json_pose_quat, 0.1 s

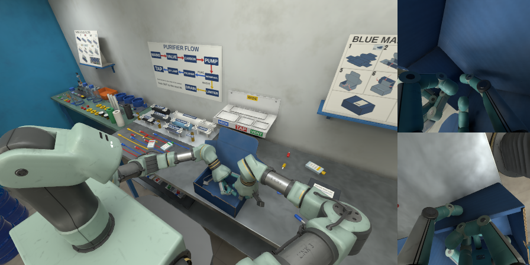R 497 -102 58, 14 8 -99, -48 88 1, 13, tips 0 -11 140, -20 -7 95, -4 10 144. L 509 -51 31, -15 -75 -65, 24 61 -76, 9, tips 0 0 146, 17 -9 109, -16 -10 109. Base. Camera 22 -253 784, 63 50 -59, 57 -82 -8
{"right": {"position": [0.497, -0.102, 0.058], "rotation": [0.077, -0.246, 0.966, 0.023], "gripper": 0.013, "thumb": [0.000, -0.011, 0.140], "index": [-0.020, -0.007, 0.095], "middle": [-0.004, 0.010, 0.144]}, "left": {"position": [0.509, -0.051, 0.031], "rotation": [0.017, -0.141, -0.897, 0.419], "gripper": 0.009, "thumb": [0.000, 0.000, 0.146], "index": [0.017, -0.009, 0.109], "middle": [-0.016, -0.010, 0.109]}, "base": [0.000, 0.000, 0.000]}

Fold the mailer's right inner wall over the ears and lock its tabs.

{"right": {"position": [0.498, -0.101, 0.055], "rotation": [0.078, -0.248, 0.965, 0.022], "gripper": 0.000, "thumb": [0.000, 0.001, 0.132], "index": [-0.014, -0.005, 0.107], "middle": [0.006, -0.006, 0.134]}, "left": {"position": [0.509, -0.051, 0.030], "rotation": [0.020, -0.140, -0.897, 0.418], "gripper": 0.010, "thumb": [0.000, -0.001, 0.146], "middle": [-0.016, -0.009, 0.108]}}
